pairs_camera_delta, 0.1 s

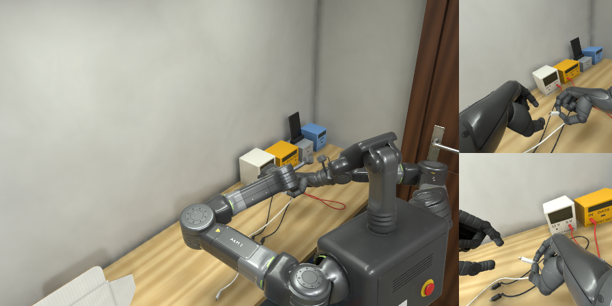R 207 156 1475, -70 71 -6, -47 -39 79, 0, tips 17 37 106, 19 53 108, 7 44 63, -10 43 56, -22 42 51. L 170 112 1403, 23 56 79, 52 62 -59, 15, tips 15 -24 124, 16 -64 124, 6 -43 73, -10 -40 65, -22 -39 59. Base. Camera 1012, -7 -85 -52

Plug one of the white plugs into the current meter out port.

R: position x=+0 y=+0 z=+0 thumb thumb_x=+1 thumb_y=+6 thumb_z=-4 index index_x=+1 index_y=-7 index_z=-5 middle middle_x=+0 middle_y=+0 middle_z=+0 ring ring_x=+0 ring_y=+0 ring_z=+0 little little_x=+1 little_y=-1 little_z=+1 | L: position x=+15 y=+14 z=+29 rotation rx=+0.4 ry=-0.2 rz=+0.2 grip=-3 thumb thumb_x=+0 thumb_y=-3 thumb_z=+0 index index_x=+0 index_y=-2 index_z=+1 middle middle_x=-1 middle_y=+0 middle_z=+2 ring ring_x=+0 ring_y=+0 ring_z=-1 little little_x=+1 little_y=+0 little_z=+1 | base forward=+0 left=+0 turn_left=+0.0
